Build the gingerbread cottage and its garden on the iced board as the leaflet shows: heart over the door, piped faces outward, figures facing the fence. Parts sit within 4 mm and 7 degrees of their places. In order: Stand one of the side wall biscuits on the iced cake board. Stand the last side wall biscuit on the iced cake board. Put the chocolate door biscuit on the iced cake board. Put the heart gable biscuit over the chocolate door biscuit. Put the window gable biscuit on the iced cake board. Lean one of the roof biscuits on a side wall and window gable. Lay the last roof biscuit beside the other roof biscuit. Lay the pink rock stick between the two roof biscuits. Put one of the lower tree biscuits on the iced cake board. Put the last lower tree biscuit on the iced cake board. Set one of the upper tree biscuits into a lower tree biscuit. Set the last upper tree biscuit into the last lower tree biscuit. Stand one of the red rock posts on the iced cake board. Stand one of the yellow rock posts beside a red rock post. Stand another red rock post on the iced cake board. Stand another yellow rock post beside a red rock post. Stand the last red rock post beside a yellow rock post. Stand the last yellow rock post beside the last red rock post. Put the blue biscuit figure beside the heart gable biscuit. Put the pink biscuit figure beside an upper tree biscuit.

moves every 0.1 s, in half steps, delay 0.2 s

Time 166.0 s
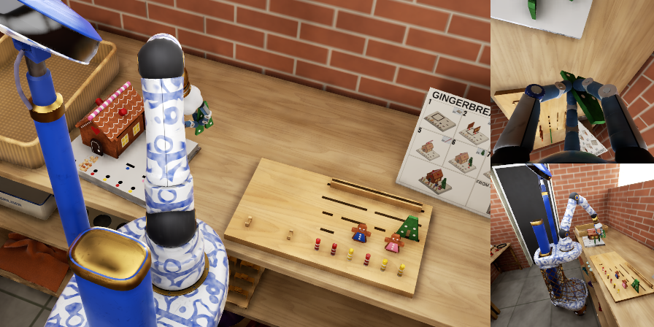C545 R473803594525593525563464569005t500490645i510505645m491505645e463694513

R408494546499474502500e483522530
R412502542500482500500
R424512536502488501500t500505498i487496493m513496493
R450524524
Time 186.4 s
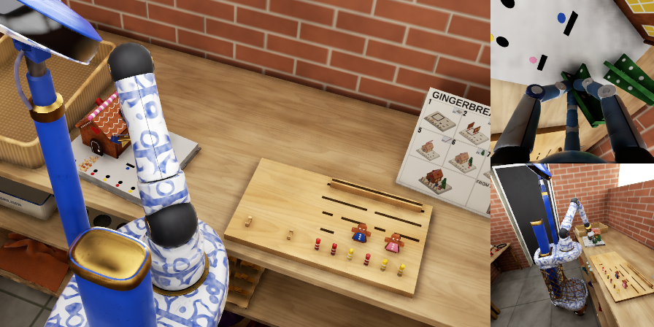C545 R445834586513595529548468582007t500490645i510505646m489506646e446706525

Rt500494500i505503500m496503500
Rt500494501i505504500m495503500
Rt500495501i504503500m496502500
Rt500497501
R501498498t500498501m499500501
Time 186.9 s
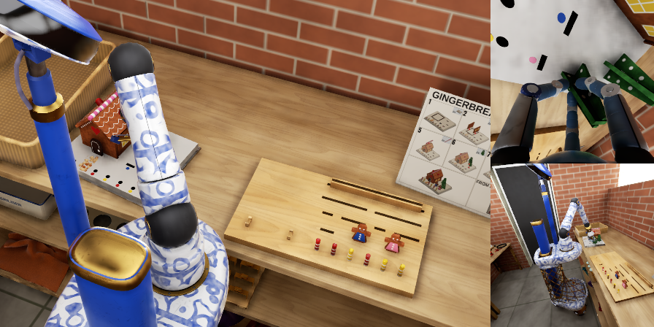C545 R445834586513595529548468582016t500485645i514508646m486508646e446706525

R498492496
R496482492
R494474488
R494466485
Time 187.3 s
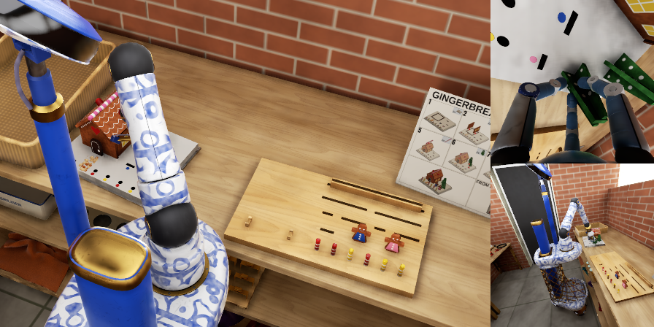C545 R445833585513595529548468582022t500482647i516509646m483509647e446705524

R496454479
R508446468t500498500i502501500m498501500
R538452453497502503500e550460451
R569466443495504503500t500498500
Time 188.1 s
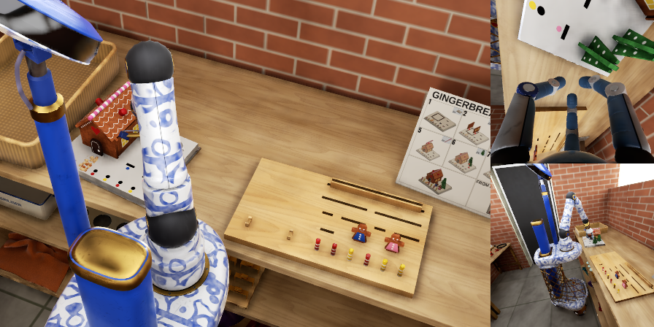C545 R457818570512596527550471582026t500479647i518510646m482510647e459692507

R598500449492506504500
R597502447490506502500
R597502447490506502500
R598502449492506504500
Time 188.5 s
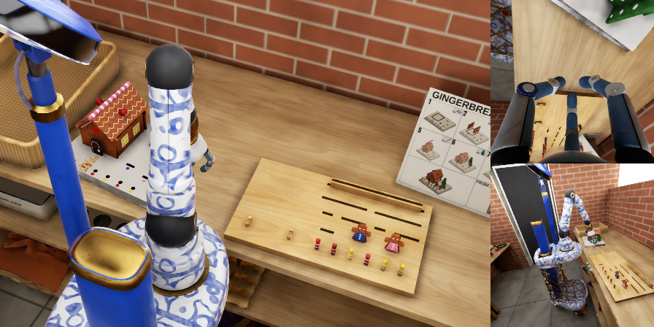C545 R478817558510597521554477581026t500479647i518510646m482510647e470688500

R598502449492506504500
R598502449492506504500
R598502449492506504500
R598502449492506504500
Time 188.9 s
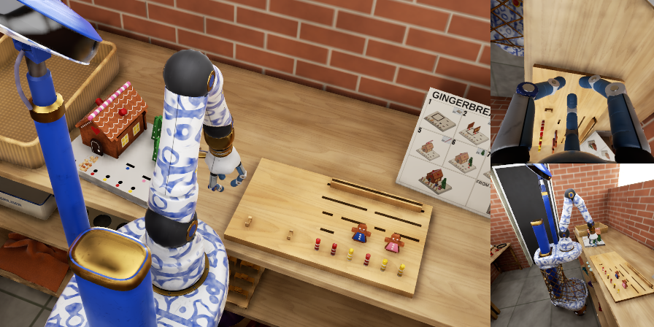C545 R499818547508599515558483580026t500479647i518510646m481510647e480688495

R600502447492506504500
R598502449492506504500
R598504449492506504500
R600508450492506504500
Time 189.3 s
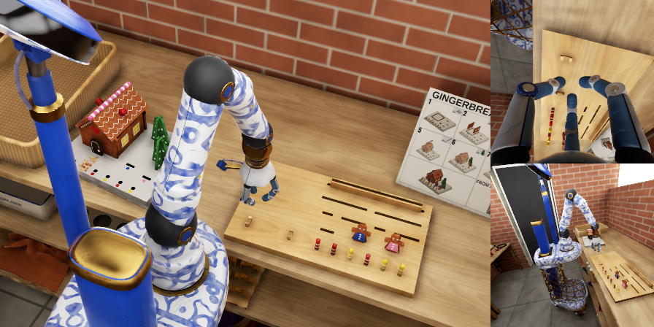C545 R521819535505599509562490578026t500479647i518510646m481510647e489689492

R600512450493504502500e562522491
R597516450493504502500
R589522454496504502500
R573530461497504500500
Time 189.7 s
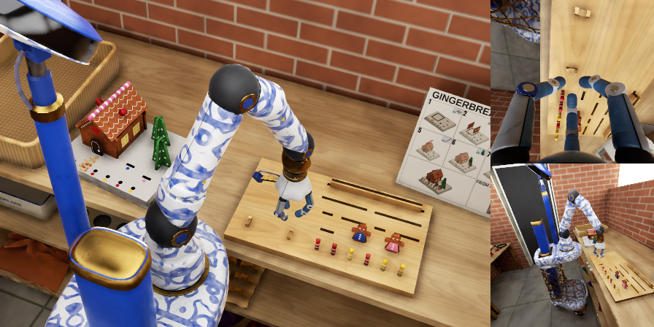C545 R542820523501600504565496576026t500479647i518510646m481510647e502693491

R549536475
R526536487
R511522496
hold
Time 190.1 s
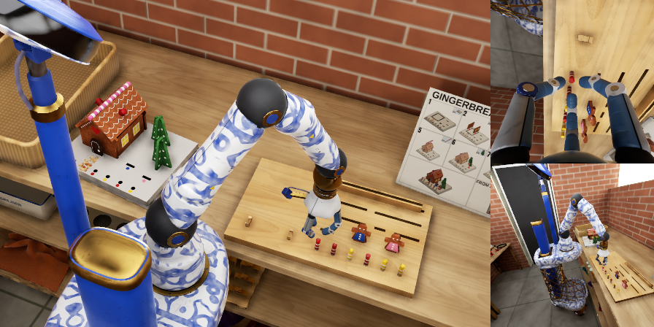C545 R558827514499600502567499574026t500479647i518510646m481510647e514700490

hold
hold
hold
R500510500
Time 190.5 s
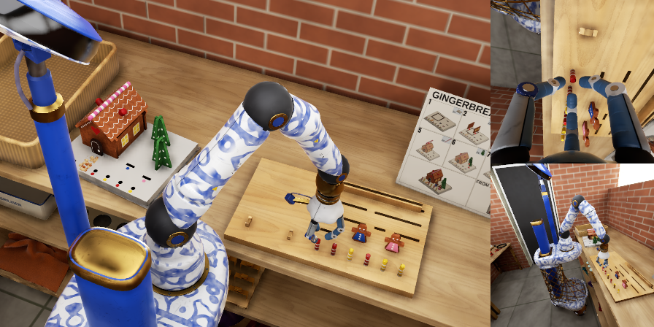C545 R559829514500600501567499574026t500479647i518510646m481510647e516701490

R499522502498500499500
R499530502
R499530502
R500524500
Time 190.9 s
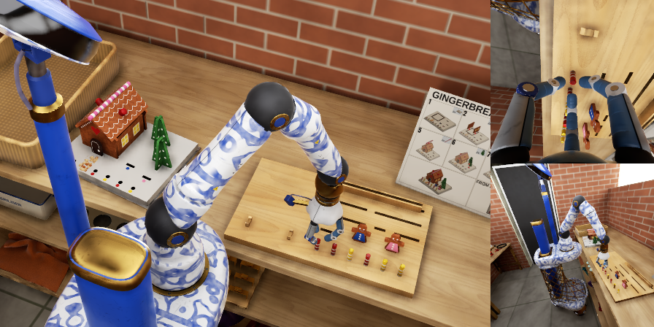C545 R559832514500600501567499574026t500479647i518510646m481510647e517703491

R500516500
hold
R500502500
hold
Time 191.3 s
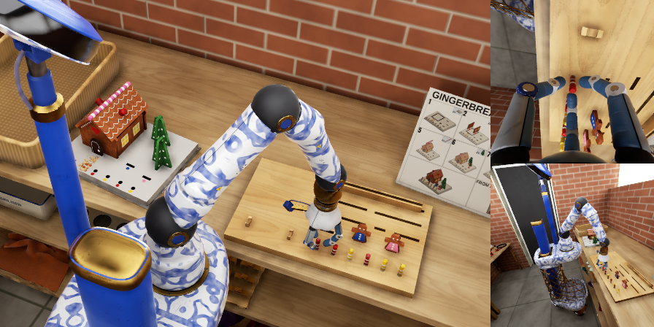C545 R559837514501600501567499574026t500479647i518510646m482510647e520706493

Rt500505500i496498500m505498500
hold
Rt500505500m505498500
Rt500505500i496498500m505497500
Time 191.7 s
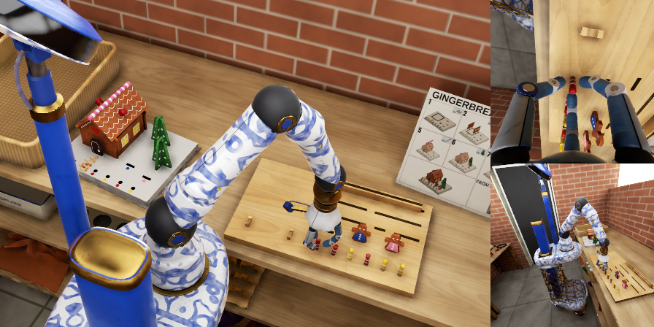C545 R559838514501600501567499574025t500480647i518510646m482510647e521706493

Rt500505500i496498500m505497500
Rt500505500i496498500m505497500
Rt500505500i496498500m505497500
Rt500501499i499499499m502499498
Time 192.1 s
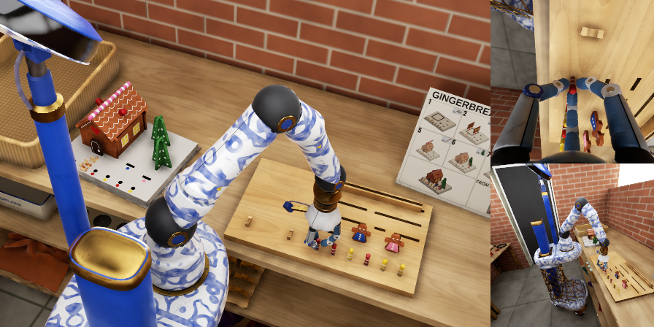C545 R559838514501600501567499574012t500487647i513508646m488507647e521706493

Rt500505497i494496496m507496495
Rt500509495i489493493m512493492
Rt500511494i487492492m514492491
Ri487493493
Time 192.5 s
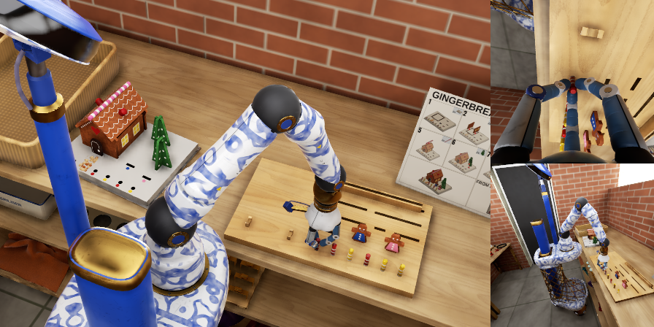C545 R559837514501600501567499574009t500488647i512507646m490506647e521706493

R500496500m513492492
R500488500
R500480500
R500472500
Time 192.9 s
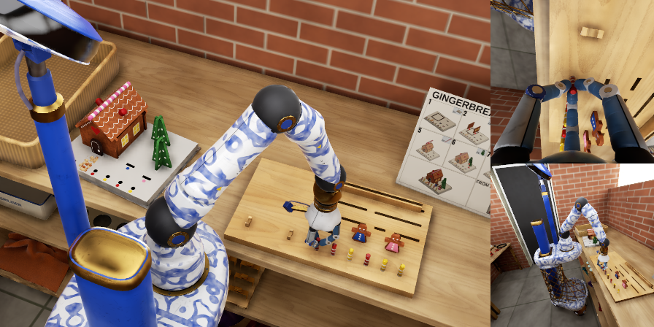C545 R559837514501600501567499574006t500490646i511506646m491506646e520705493

R492466504
R477462510
R456462519
R435464527
